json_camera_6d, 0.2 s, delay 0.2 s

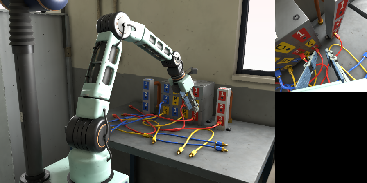R 266 74 1272, 43 77 48, 55 20 -81, 34. Base. Camera 474, 0 -97 -23
{"arm": {"position": [0.266, 0.074, 1.272], "rotation": [0.714, -0.612, 0.339, 0.552, 0.195, -0.811], "gripper": 0.034}, "base": [0.000, 0.000, 0.000]}

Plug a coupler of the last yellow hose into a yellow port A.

{"arm": {"position": [0.255, 0.050, 1.234], "rotation": [0.824, -0.556, 0.111, 0.274, 0.220, -0.936], "gripper": 0.034}, "base": [0.000, 0.000, 0.000]}
